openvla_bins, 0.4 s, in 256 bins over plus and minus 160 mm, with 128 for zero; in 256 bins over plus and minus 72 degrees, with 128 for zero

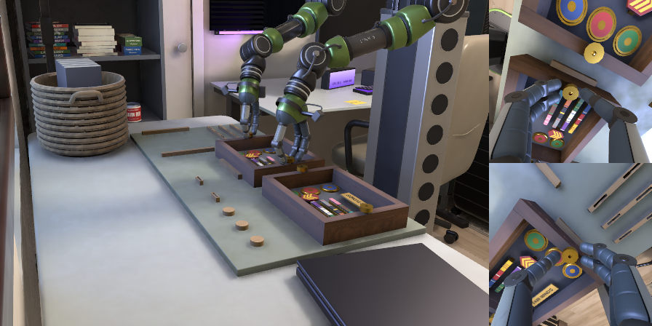R 12 -93 1393, -2 94 34, 25 -32 91, 29, tips 0 -24 146, 12 22 146, -12 23 146. L 112 -18 1184, -1 94 34, -71 23 -67, 28, tips 0 23 145, 12 -22 146, -12 -22 146. Base. Camera 1196, 2 -94 -33

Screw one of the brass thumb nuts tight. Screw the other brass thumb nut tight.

128 128 127 130 54 102 60 128 128 128 128 128 128 128 128 128 127 128 128 129 54 102 58 128 128 128 128 128 128 128 128 128 128 128 128
